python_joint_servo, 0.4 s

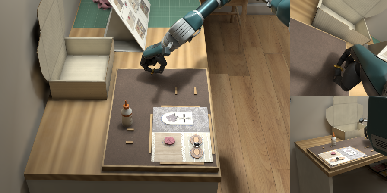R joints 92 66 -110 110 -135 61 -99, 550 -296 832, 0 0 -100, 93 -36 1, 1, tips 18 34 106, 19 56 108, 7 44 64, -10 42 57, -22 42 52. Torso joints 627. Base. Camera 507 1067 1833, 4 -77 -63, -100 -3 -3
arm.servo_j([1.607, 1.158, -1.925, 1.925, -2.356, 1.073, -1.720])
arm.gripper.move(0.001)
arm.move_thumb(0.018, 0.034, 0.106)
arm.move_index(0.019, 0.056, 0.108)
arm.move_middle(0.007, 0.044, 0.064)
arm.move_ring(-0.010, 0.042, 0.057)
arm.move_little(-0.022, 0.042, 0.052)
torso.move(0.627)
base.move(0.000, 0.000, 0.000)

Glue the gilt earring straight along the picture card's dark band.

arm.servo_j([1.607, 1.071, -1.940, 2.127, -2.430, 1.186, -1.597])
arm.gripper.move(0.000)
arm.move_thumb(0.018, 0.037, 0.105)
arm.move_index(0.020, 0.052, 0.107)
arm.move_middle(0.007, 0.045, 0.065)
arm.move_ring(-0.011, 0.042, 0.057)
arm.move_little(-0.021, 0.041, 0.052)
